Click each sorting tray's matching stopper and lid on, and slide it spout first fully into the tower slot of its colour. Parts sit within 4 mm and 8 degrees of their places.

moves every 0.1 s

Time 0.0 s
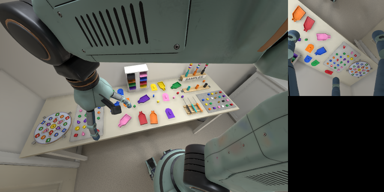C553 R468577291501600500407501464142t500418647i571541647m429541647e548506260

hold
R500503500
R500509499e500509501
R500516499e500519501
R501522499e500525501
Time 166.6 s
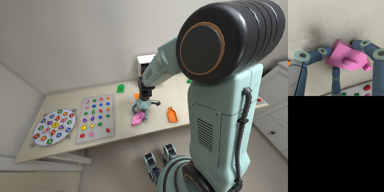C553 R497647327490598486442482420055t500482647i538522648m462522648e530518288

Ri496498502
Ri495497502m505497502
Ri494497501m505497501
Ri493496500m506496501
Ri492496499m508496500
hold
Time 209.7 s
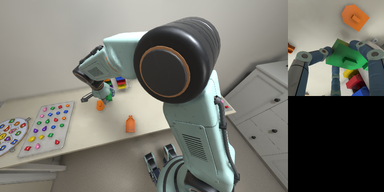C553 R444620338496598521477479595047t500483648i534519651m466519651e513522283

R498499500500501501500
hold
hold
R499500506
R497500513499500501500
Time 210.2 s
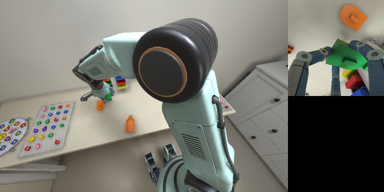C553 R444620340495598521478479595047t500483648i534519651m466519651e512522283

R495502522
R493503529501500501500
R492503530504500501500
R493502529505500501500
R493501528504500501500
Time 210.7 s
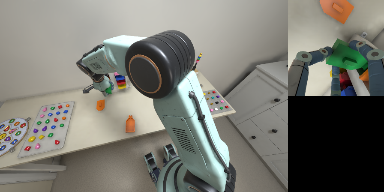C553 R440622355494597524478475594047t500483648i534519651m466519651e508528290

R494501526
R495501521501500501500
R496500515501500501500
R498499508
hold
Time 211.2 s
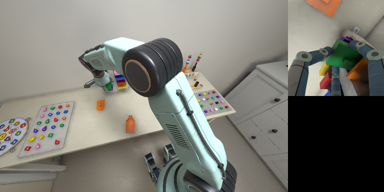C553 R438622364493596525478474594047t500483648i534519651m466519651e505533294

hold
hold
Rt500509499i506504500m494504500
Ri508505500m492505500
Ri509505500m491505500
Rt500503499i503501500m497501500
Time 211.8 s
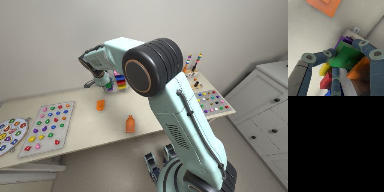C553 R438622363493596526478473594052t500491647i541523651m460523651e505533294

Ri498498500m502499500
Rm504497500
Ri497498500
Ri498499500
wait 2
R500501501505500501500m501500500
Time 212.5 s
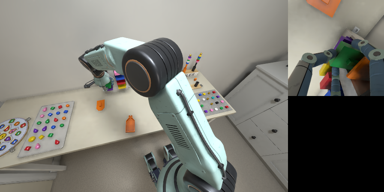C553 R438622363493596526478473594047t500492646i538521651m462521651e505533294

R500501503511500502500
R500499505518500504500
R499499507523500505500i500500499m500500499
R498500504519500505500
R498501502513499504500i502502498m498501498
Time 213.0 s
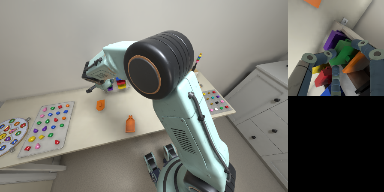C553 R438621367487583554481445581046t500492646i538521651m463521651e507528289

R499500501507499502500i501501498
Rm499501499
R501500496
R502501491
R504500484i500500499m500500499
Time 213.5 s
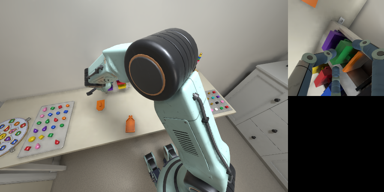C553 R438621366485579559482439577048t500492646i539522649m462522649e508526287

R505500479m499501498
R505500481i500501498
R504500488
R502500495
R500500498m500500499
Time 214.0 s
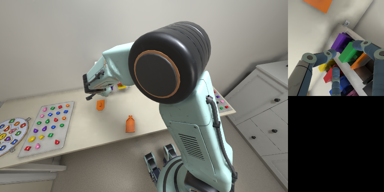C553 R440621358485579559482439577049t500492646i538522647m461522647e511523283

hold
hold
R506501502t500488501i488493500m512493500
R514501503499499499500t500477501
R527501505499498497500t500479500
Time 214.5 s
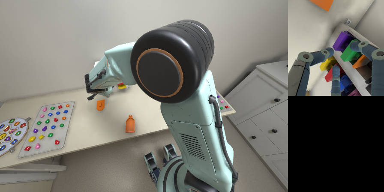C553 R442622358485580558481440578044t500482647i531518647m469518647e512522283

R539501508498497496500
R550502510497496495500
R557502512497495494500
R561503512497495494500
R561503512496495494500
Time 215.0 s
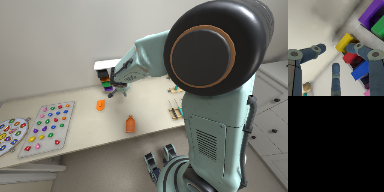C553 R470623363488584553469446578046t500469646i527516647m473515647e525516282

R560503512496495494500
R560502512497495494500
R561503512497495494500
R561503513497495494500
R561503514496495493500
